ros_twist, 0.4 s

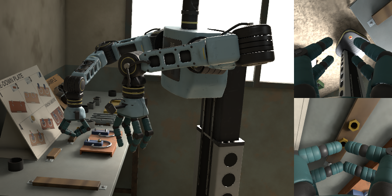R 447 -172 9, 0 0 -100, -99 -12 0, 3, tips 19 -9 109, 19 10 109, -19 6 107, -19 -6 107. L 341 336 171, 0 1 -100, 47 -88 -1, 33, tips 19 25 131, 19 -25 131, -19 -25 131, -19 25 131. Base. Camera 591 1291 546, -28 -93 -24, -96 28 4

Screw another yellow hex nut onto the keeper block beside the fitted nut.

right_twist: {linear: {x: -0.003, y: 0.006, z: 0.094}, angular: {x: 0.00, y: 0.00, z: 0.03}}
right_gripper: {position: 0.000}
right_thumb: {thumb_x: 0.000, thumb_y: 0.000, thumb_z: 0.000}
right_index: {index_x: 0.000, index_y: 0.000, index_z: 0.000}
right_middle: {middle_x: 0.000, middle_y: 0.000, middle_z: 0.000}
right_ring: {ring_x: 0.000, ring_y: 0.000, ring_z: 0.000}
left_twist: {linear: {x: 0.000, y: 0.000, z: 0.000}, angular: {x: 0.00, y: 0.00, z: 0.00}}
left_gripper: {position: 0.033}
left_thumb: {thumb_x: 0.000, thumb_y: 0.000, thumb_z: 0.000}
left_index: {index_x: 0.000, index_y: 0.000, index_z: 0.000}
left_middle: {middle_x: 0.000, middle_y: 0.000, middle_z: 0.000}
left_ring: {ring_x: 0.000, ring_y: 0.000, ring_z: 0.000}
cmd_vel: {linear: {x: 0.000, y: 0.000}, angular: {z: 0.000}}
